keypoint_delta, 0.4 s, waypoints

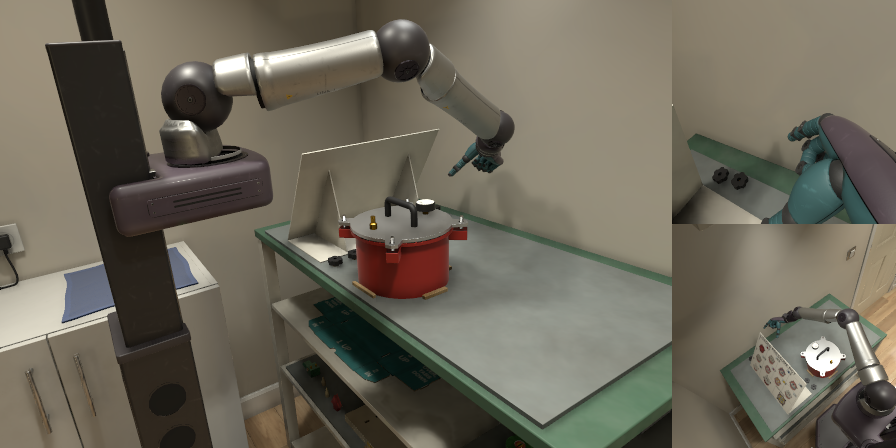R 327 297 1226, -45 70 56, 76 -3 65, 71, tips 15 -12 123, 15 105 124, 6 44 74, -10 40 68, -22 39 60. Base. Camera 471, -3 33 94, 100 8 0

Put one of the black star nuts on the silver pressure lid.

R499602499504500503497500498t500500500i500500500m500500500r500501498l500500500 B500500500
